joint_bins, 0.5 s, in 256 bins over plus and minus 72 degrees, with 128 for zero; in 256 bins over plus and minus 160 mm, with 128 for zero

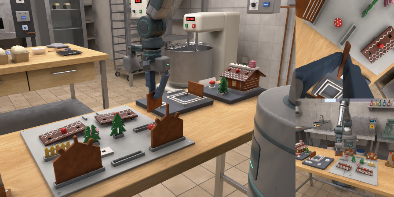R joints 25 42 106 0 32 78, 517 -223 927, -1 0 -100, 98 -21 -1, 7. Torso joints 277. Base. Camera 186 632 1236, 36 -87 -33, -93 -37 -3

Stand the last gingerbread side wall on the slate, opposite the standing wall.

143 132 117 128 135 57 12 128 128 128 128
